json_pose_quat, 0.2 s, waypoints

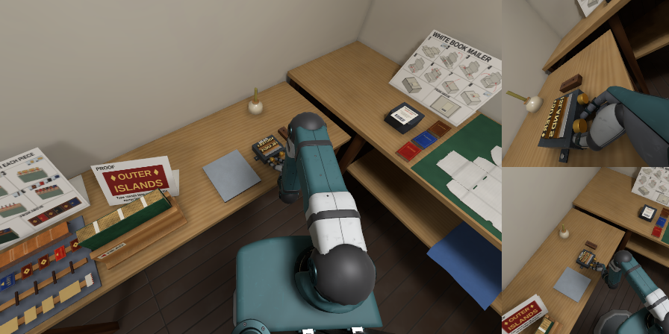R 598 41 34, 76 60 -23, 49 -77 -41, 17, tips 12 25 125, 18 68 125, 6 45 70. Base. Head -2 58. Camera 9 171 923, 53 -2 -85, -3 -100 0
{"arm": {"position": [0.598, 0.041, 0.034], "rotation": [0.326, -0.780, -0.092, -0.526], "gripper": 0.017, "thumb": [0.012, 0.025, 0.125], "index": [0.018, 0.068, 0.125], "middle": [0.006, 0.045, 0.070]}, "base": [0.000, 0.000, 0.000], "head": [-0.034, 1.011]}

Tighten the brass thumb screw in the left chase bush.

{"arm": {"position": [0.597, 0.041, 0.034], "rotation": [0.325, -0.781, -0.091, -0.526], "gripper": 0.000, "thumb": [0.003, 0.038, 0.124], "index": [0.028, 0.055, 0.124], "middle": [0.006, 0.045, 0.069]}}
